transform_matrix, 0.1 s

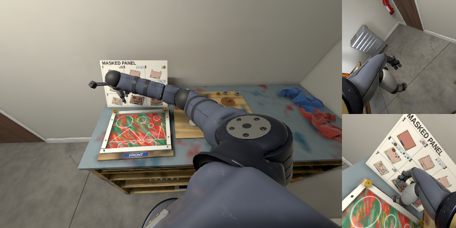R 682 -263 1007, 1 0 -100, 82 -57 1, 38, tips 15 20 124, 24 74 126, 7 73 125, -10 41 65, -21 40 59. L 542 403 1183, -7 -3 -100, -85 -52 8, 52, tips 15 -13 124, 24 -80 125, 6 -80 125, -10 -40 66, -21 -40 59. Base. Head -46 49. Camera 104 -56 1498, 46 -47 -75, -72 -70 0
right matrix: 0.570 0.821 0.008 0.682 0.821 -0.570 -0.002 -0.263 0.003 0.008 -1.000 1.007; gripper: 0.038; thumb: 0.015 0.020 0.124; index: 0.024 0.074 0.126; middle: 0.007 0.073 0.125; ring: -0.010 0.041 0.065; little: -0.021 0.040 0.059
left matrix: 0.523 -0.849 -0.069 0.542 -0.852 -0.522 -0.033 0.403 -0.008 0.076 -0.997 1.183; gripper: 0.052; thumb: 0.015 -0.013 0.124; index: 0.024 -0.080 0.125; middle: 0.006 -0.080 0.125; ring: -0.010 -0.040 0.066; little: -0.021 -0.040 0.059
base: 0.000 0.000 0.000
head: -0.802 0.855

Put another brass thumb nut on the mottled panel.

right matrix: 0.647 0.763 0.001 0.649 0.763 -0.647 -0.002 -0.314 -0.001 0.002 -1.000 1.026; middle: 0.006 0.073 0.125; ring: -0.010 0.040 0.066; little: -0.021 0.039 0.060
left matrix: 0.523 -0.849 -0.069 0.542 -0.852 -0.523 -0.032 0.403 -0.009 0.075 -0.997 1.183; index: 0.024 -0.081 0.125; ring: -0.010 -0.040 0.065
head: -0.800 0.855
